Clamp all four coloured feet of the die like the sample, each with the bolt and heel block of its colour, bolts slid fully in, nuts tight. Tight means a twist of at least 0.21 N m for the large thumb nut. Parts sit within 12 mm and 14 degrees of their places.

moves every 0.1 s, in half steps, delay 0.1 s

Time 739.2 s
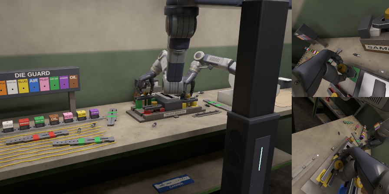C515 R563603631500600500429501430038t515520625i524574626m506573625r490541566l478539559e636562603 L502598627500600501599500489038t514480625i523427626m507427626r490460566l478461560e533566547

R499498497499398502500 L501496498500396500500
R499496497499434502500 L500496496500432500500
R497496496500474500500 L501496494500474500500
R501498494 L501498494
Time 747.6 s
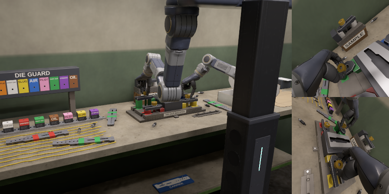C515 R563604631500600500402500521022t514528624i524566625m506564624r490540559l479539553e636575572 L501599627500600499545499411023t516472624i523434626m505435625r490460559l479461553e528573531

R498498495501594498500 L496500495501598498500
R497498496500592500500i498488496r499501499l500501499 L498498499501596498500r500499499l500499499
R497498496500590500500 L498498499498592499500
R497500496501588498500 L499498497498592499500
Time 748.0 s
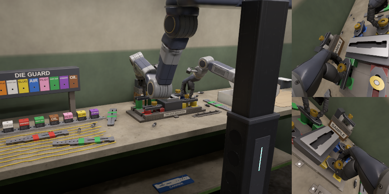C515 R563604631500600499448501585022t514528624i524566625m506564624r490541557l478541552e632576558 L501599627500600500465500406023t516472624i523434626m507435625r490459557l478459551e518570534

R497500496499590497500r500502499l500501499 L499498497501594498500m499509496r499499499
R498498499501592498500 L498498499501594498500
R498498499501594498500 L498498499500596500500
R498498499501598498500 L501498498500598500500
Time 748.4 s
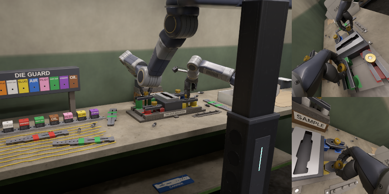C515 R563604630499600500513500599022t514528624i524565625m506563624r490543556l478542551e631575571 L501599627500600500413500451023t516472624i523434626m506435625r490458556l478459551e506560546

R496496498499576497500 L501498498500576500500
R496496498499536497500t506519494m500494498 L499496497500538500500
hold
hold
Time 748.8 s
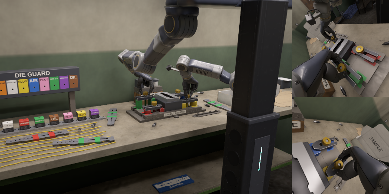C515 R563604631499600500554500584022t513528623i524565625m506564624r490543556l478542551e622572584 L501599627500600499400500493023t516472624i523434626m506435625r490458556l478459551e501546559

hold
L501498498
hold
L504496497
R496496498500500500500 L504496497
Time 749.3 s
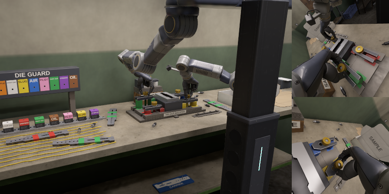C515 R563604630500600500554500584022t514528623i524566625m506564624r490543556l478542551e621572584 L501599627500600499400500493023t516472624i523434626m506435625r490458556l478459551e501546559

hold
hold
Rt505514496i498490497m500495498 Lt500485496i499509498m500506498r500499499
Rt502505499i499497499m500498499 Lt500495499i500503499m500502499r500499500
Rt500499500i500501500m500501500 Lt500501500i500499500m500499500r500501500
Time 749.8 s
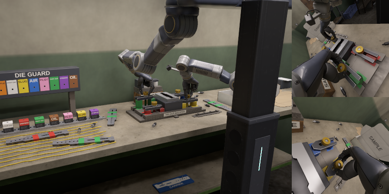C515 R563604630499600500555500584022t514528623i524566625m506564624r490543556l478542551e621572584 L501599627500600499400500493023t516472624i523434626m506435625r490458556l478459551e501546559

R498498499499492497500t500498500i500502500m500502500 L501498498500494500500t500502500i500498500m500498500r500501500
R498498499499460497500t500497500i500503500m500503500 L501498498500460500500t500503500i500497500m500497500
R499500497500424500500t500496500i500504500m500504500 L502500496502424501500t500504500i500496500m500496500
R502500496500408500500t501495500i500505500m500507500r500498504l500498504 L504500493502408501500t500505500i500495500m500494500r500500503l500500503
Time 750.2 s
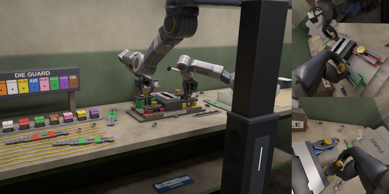C515 R563604631500600500544500590028t514525624i524569625m505567625r490543556l478542551e623572582 L501599627500600499402500481028t516475624i523431626m506433625r490458556l478459551e502550556

R503498495500406500500i500503500m501506500l500499503 L504498493500406500500r500501503l500501503
R502500496500406500500t501498501m501503501r500498507l501498506 L502498496500406500500m501497500r500501507l501502506
R501500498502408501500r500500504l501500503 L500498500500408500500
R502500501502410501500r500500504l500500503 L502498501500410500500r500500504l500500503
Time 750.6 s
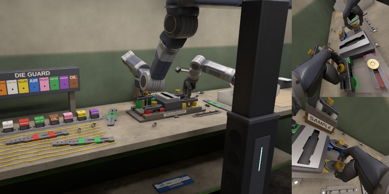C515 R563604630500600499486501599037t514521624i524573625m506573625r490541559l478540554e632576564 L501599626500600500431500428037t515480624i523427626m506427625r490459559l478460554e511565540

R502500501502410501500l500500502 L502500501500408500500r500500502l500500502
R502500501500408500500r500500502 L503500499500406500500r500500502
R503500499500402500500r500500502 L505498498500402500500
R503498499500398500500l501500501e526490588 L504498500500398500500l501500501e549508501
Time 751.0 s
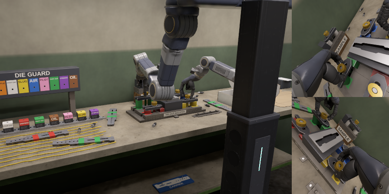C515 R563604631500600499421501562038t515520625i524573625m506573626r490541564l478540558e632576560 L501599627500600500501500400038t515480624i523426626m507427625r490460565l478461559e521572531

R503498499500398500500r500499501 L504500500499396502500
R503500499500398500500 L504500500497396501500
R501502498500394500500l500499501 L500498500499394502500
R499500497500392500500 L500500500500392500500
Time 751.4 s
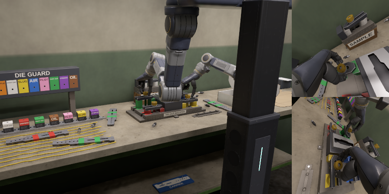C515 R563604631500600500400500491038t515520625i524573625m506573626r490540566l479540559e637573581 L502599627500600500570500429038t515480624i523426626m507427625r490459566l479461559e529572533

R499498497498392499500 L501500498500392500500
R499498497498392499500 L501498498497390501500
R499498497500394500500 L501498498498390499500
R499498497500394500500e439434574 L503496499498390499500
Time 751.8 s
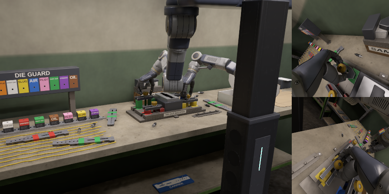C515 R563604631501600500438500422038t515520625i524573625m506573626r490540566l479539560e633561604 L501599627500600501600500502038t515480624i523426626m507427625r490459566l479461559e533565550

R499498497500418500500 L502496496498416499500
R501496498499460502500 L503496495499460502500
L501498494
hold
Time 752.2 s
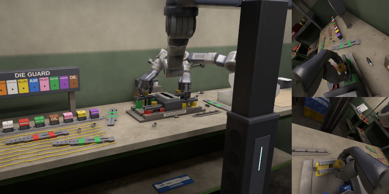C515 R563604631500600500489500401038t515520625i524573625m506573626r490540566l479539560e623551615 L502599628500600500583500556038t515480624i523426626m507427625r490459566l479461559e535552565

hold
hold
R498500499
L495500497
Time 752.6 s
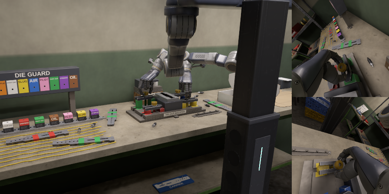C515 R563604631500600500491500400038t515520625i524573625m506573626r490540566l479539560e623551615 L502599627499600500582501557038t515480624i523426626m507427625r490459566l479461559e535552565

hold
hold
hold
L501500498
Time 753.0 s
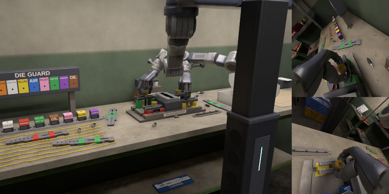C515 R563604631500600500491500400038t515520625i524573625m506573626r490540566l479539560e623551615 L501599627499600500582501557038t515480624i523426626m507427625r490459566l479461559e535552565

Rt500505500i500496500m500495500 Lt500496500i500505500m500504500
Rt500506500i500495500m500494500 L501498498501498498500t500495500i500506500m500505500
R500500496501498498500t500506500i500495500m500494500 L500498496i500506500m500505500
Rt500505500i500495500m500494500 L500498496500498500500t499496500i500506500m500505500
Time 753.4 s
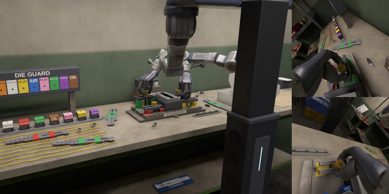C515 R563604631500600500491500400031t515524625i524570625m506569626r490540566l479539560e623551615 L502599627500600500582500557032t516477624i523430626m507430625r490459566l479461559e535551565

R502498496500498500500t500501500i500495500m500499500 Lt499496500i500506500m500505500
Rt500505499i500498500m500497499 Lt500499500i500507500m500505500
R501500498502508501500t501514496i499496498m500494497r500501498l500501498 L502500496500508500500t501493498i500504498m500503498l500500499
R501500498502544501500t502518495i499494498m499492497r500500497l501500497 L502500496500544500500t502484496i499506497m499506497r500500497l500500498
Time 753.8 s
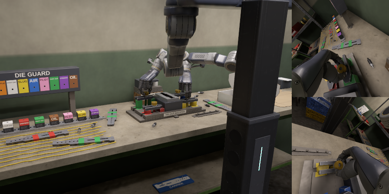C515 R563604631500600500492500400026t515525625i524566626m506567626r490540566l479539560e623551615 L501599627500600500581500558025t515475625i524435626m507434626r490459566l479461559e535551565

R502500496500582500500t502516496r500500497l501501497 L502500496500584500500t502477493i498509496m499508496l500500497
R503498495500602500500t502516495i499492498m499490496r500500497l501501497 L501498494502604501500t501479494r500500497
R500498496500606500500m500490497r500500497e553556421 L501498494501608498500t500480494i499511497m500510497r500500497l501499498
R499498497500608500500t502515496m500491497r500500497l500500498 L500498496500610500500l501499498
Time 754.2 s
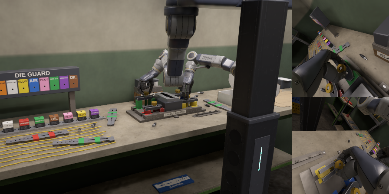C515 R563604631500600500444500417024t515528624i524566625m506567626r490540563l479540556e632560606 L502599627500600500600500510022t517472624i523436625m506435625r490460563l479461557e534563552

R499498497500606500500t502517495i498492498m500490496r500500497l500500498 L499500497500610500500t499481494r500500497l501499498
R500498496500604500500t502516496m500490497l500500498 L497500496501606498500
R500498496500604500500t502519494i498491497m500489496r500501497l500501498 L497500496501604498500m500510496r500499497l500500498
R499498497500602500500t503522493i499490497m499488495l500501498 L499498497503604499500
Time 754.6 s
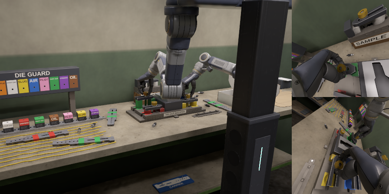C515 R563604631500600500402500482024t515528624i524566625m506566626r490540559l479540553e638572583 L502599627500600499576499435022t517472624i524436625m506434625r490460560l479460554e530572535

R499498497501602498500 L498498499503604499500r500499498l500500498e456500481
R497498496501598498500r499501499l500501499 L496500498501602498500
R498498495500594500500 L495500497501598498500r500499498l500499499
R499500497500592500500 L498498499501596498500
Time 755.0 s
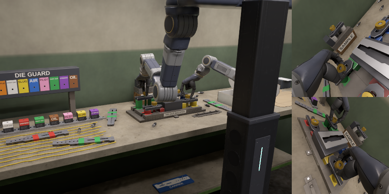C515 R563604631500600500417500555023t515528624i524566625m506566625r490541557l478541551e632576561 L502599627500600499509500400022t516472624i524437625m506434625r490459557l479460552e522572530

R499500497501590498500r500501499 L498498499501594498500
R499500497499590497500 L498498499501592498500
R499500497501592498500 L498498499500592500500
R500500500501594498500e485488605 L500498500500594500500
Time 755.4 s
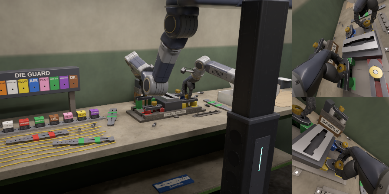C515 R563604630500600499470501595023t515528624i524566625m506566625r490542556l478542551e632576561 L501599627500600500442500418022t516472624i524437625m506434625r490458556l478459551e512566539

R500500500500596500500 L500498500500596500500
R500498500500598500500 L500498500500598500500
R499498497500576500500 L500498500501576498500
R501498498498536499500 L501496498501536498500
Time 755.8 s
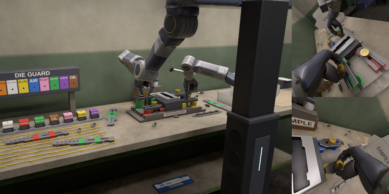C515 R563604630499600500540500592023t515528624i524565625m506566625r490542556l478542551e625573581 L501599627500600500403500477022t516472624i525437625m506434625r490458556l478459551e502551554

R502498496498510499500 L502496496
Rt502519495i498492498m500490497r500501500 Lt498480494r499499500l500499499
Rt502515496i499493498m501492497
hold
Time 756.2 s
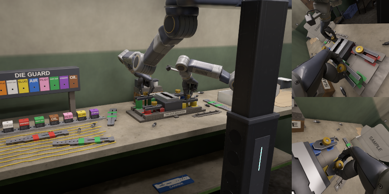C515 R563604630500600500554500584023t515528624i524566625m506566625r490543556l478542551e621572584 L501599627501600500400500492022t516472624i525437625m506434625r490458556l478458551e501547558

R503498499
R504498500 L504496497500502500500
L505496498
hold
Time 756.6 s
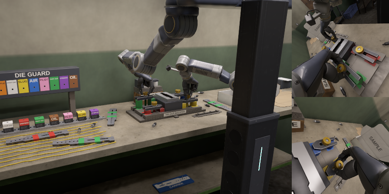C515 R563604630500600500554500584023t515527624i524566625m507566625r490543556l478542551e621572584 L501599627501600500400500493022t515472624i524437625m506434625r490457556l478458551e501547558

Lt501480494
hold
Rt501513497i499495499m499493498 Lt501484496i498508498m500509497
Rt500505499i499498499m500497499 Lt500494499i499503499m500503499
Rt500499500i500501500m500501500 L501496498500498500500t500501500i500499500m500499500
Rt500498500i500502500m500502500 Lt500502500i500498500m500498500
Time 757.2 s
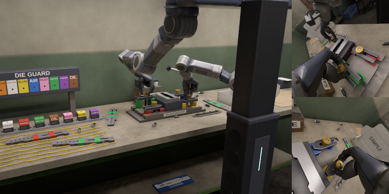C515 R563604630500600500554500584025t515527625i524566625m507567626r490543556l478542551e621572584 L501599627500600500400500493023t515474624i524437625m506434626r490457556l478458551e501547558

R501498498500496500500t500497500i500503500m500503500 L502496496500496500500t500503500i500497500m500497500
R501500498500464500500t500496500i500504500m500504500 L504498497500464500500t500503500i500496500m500496500
R504502497500426500500t500495500i500505500m500505500r500500503l500500502 L502500496499426502500t500505500i500492500m500495500r500500503l500501501
R505500496500408500500r500498506l501498505e558522420 L503500495500406500500r500500504l501503503
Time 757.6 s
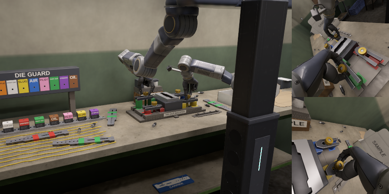C515 R563604631500600499538501593033t515523625i524570625m507571626r490543556l478542551e624572582 L501599627500600499403500474031t515477624i524432626m506430626r490457556l478458551e502550555

R503496495500404500500r500499504l500499503 L503498495502404501500t500502500r501504505l500501504
R502498496502406501500r500497504l501498505 L502498496502406501500i499499500r500502505l500501503
R502498501501408503500r500498504 L501498498500408500500r500500503
R502498501501410503500 L503500499500408500500r500499503l501502503
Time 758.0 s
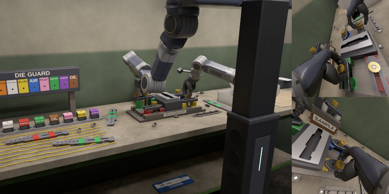C515 R563604630501600499469501595038t515520625i524573625m507574626r490540562l479540557e632576563 L502599626500600500444500417038t515480624i524427626m506427626r490460562l478460555e511565540

R502498501502410501500r500500502l500500502 L502500501500408500500r500500502l501502503
R502500501502408501500r500501502 L504498500500406500500r500500502l501501503
R504500502502404501500 L504498500500402500500r500501501
R503500499500400500500e531490591 L504500500500400500500r500501501e549508501
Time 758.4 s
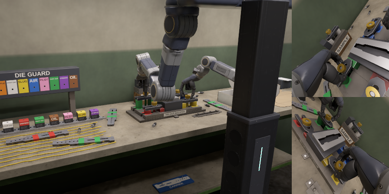C515 R563604630500600500416500554039t515520625i524573625m507574626r490540566l479539559e632576560 L502599626500600500511500401038t515480624i523427626m506427626r490459565l479462558e521572530

R503500499500398500500 L503500499500398500500l500499501
R504500500500396500500 L504500497497396501500
R501498498500394500500 L500498500497394501500
R499498497498394499500 L500500500499392502500
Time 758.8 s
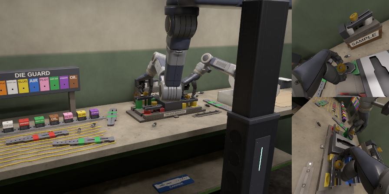C515 R564604631500600501402500481039t515520625i524573625m507574626r490541566l479539560e638572581 L502599627500600500577500436038t515480624i523427626m506427626r490460566l479461559e529572533

R499500497498392499500 L501500498499390502500
R499498497500392500500 L501498498498390499500
R499498497499394502500 L501498498498390499500
R499498497499394502500e436434575 L501498498498390499500
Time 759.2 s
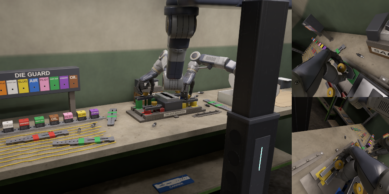C515 R564604631500600500446501416039t515520625i524573625m507574626r490541566l479539560e634560605 L502599627500600501599500512038t515480624i523427626m506427626r490460566l479461559e533565549

R499498497500416500500 L502496496499414502500
R499496497500460500500 L503494495499458502500
hold
hold
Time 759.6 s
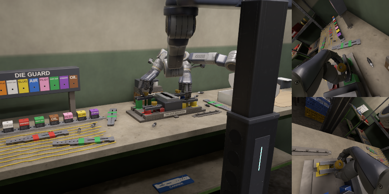C515 R563604631500600500491500400039t515520625i524573625m507574626r490541566l479539560e624551615 L502599627499600500582501557038t515480624i523427626m506427626r490460566l479461559e535552565

hold
hold
hold
R498500499 L496502500
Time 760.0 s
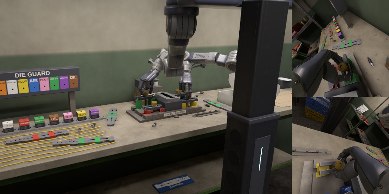C515 R564604631500600500490500400039t515520625i524573625m507574626r490541566l479539560e624551615 L502599627499600500582501557038t515480624i523427626m506427626r490460566l479461559e535552565

R497500496
L497500496
hold
hold
R501498498500498500500t500504500i499497501m500496500 L500498496t500496500i500504500m500504500
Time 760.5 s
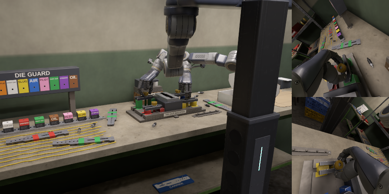C515 R563604631500600500490500400039t515520625i524573625m507574626r490541566l479539560e624551615 L502599627500600500582501557038t515480624i523427626m506427626r490460566l479461559e535552565

Rt500506500i499496501m500494500 Lt500495500i500505500m500506500
Ri500495500m500494500 L500498496500498500500t500495500i500505500m500506500
Rt500505500i500493500m500494500 Lt500495500i500505500m500506500
Rt500505500i500493500m500499500 Lt500496500i500505500m500506500
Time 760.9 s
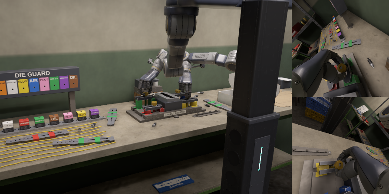C515 R563604631500600499491499400028t515525625i524568626m507568626r490541566l479539560e624550615 L502599627499600500581501558028t515475625i523432626m506433626r490460566l479461559e535552565

R501498498502506501500t500501499i500498499m500498499 L501498498501508498500t500501500i500503500m500501500
R501500498503542499500t501509498i499496498m499495498r500500499l500500499 L501498498501544498500t501491498i500503499m500504498r500500499
R502500496501582498500t502513496i499494497m499492497r500500497l500500497 L502500496500584500500t502482495i499506498m499507497r500500497l500500498
R505498496500602500500t502514496i499492498l501500497 L503500495502604501500t502477493i499510497m499510496l501500497
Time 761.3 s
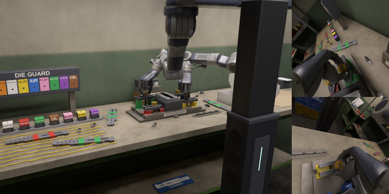C515 R563604631500600501470501404024t514527624i524566625m506566625r490540566l479539559e626553614 L501599627500600500592500539024t515474624i524434626m506435625r490460565l479461559e535555562

R502498496499606502500t503515496i499492498m500493498r500500497e557558422 L500498496500608500500r500500497
R500498496500608500500i499491498r500500497l501501498 L500498496500610500500i498513496m500510496r500500497l501499497
R499498497500608500500t503517495i498490497m500492497r500500497l500500498 L499500497500610500500r500500497
R499498497500606500500t504519494i498489497m500491496r500500497l500500498 L499498497501606498500r500500497l500500498
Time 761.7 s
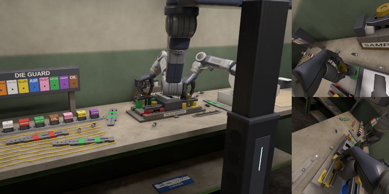C515 R564604631500600500411500455023t514528624i524566625m506565625r490540562l479540556e638565597 L502599627500600500591500460022t516472624i524434625m506436625r490460561l479460555e531569542

R498498495500602500500t504520494r500500497l500500498 L499498497501604498500t500479493r500499497l500500498
R498498495500602500500l500501498 L497498496502604501500
R500498496500602500500r500501497l500501498 L499498497502604501500r500499498l500499498e456500481
R500498496501598498500l500501498 L499498497501602498500
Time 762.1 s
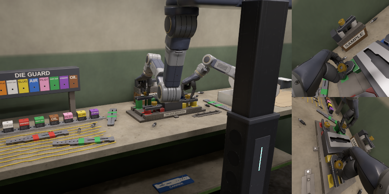C515 R564604631500600499405500531022t514528624i524566625m506565625r490540559l479540553e636575571 L502599627499600500536500407022t516472624i523434625m506436625r490459558l479460553e528573530

R497498496501594498500 L497498496499598497500
R497498496501592498500i498488497r499501499l500501499 L499498497499596497500r499499499l500499499
R500498496501590498500 L499498497499594497500
R500500496501590498500 L499498497500592500500
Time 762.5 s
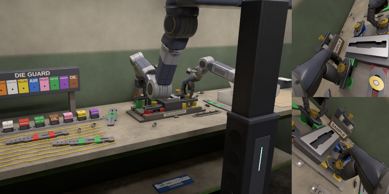C515 R564604630500600499448501585022t514528624i524566626m506564625r490542556l478542551e632577557 L501599627500600500465500406022t515472624i523434625m506436625r490459557l478459551e517570533

R497500496500590500500r500501499 L499498497500592500500r500498499
R499500497500592500500 L501498498500594500500
R500498500501596498500 L501498498500596500500
R500498500499598497500 L501498498500598500500
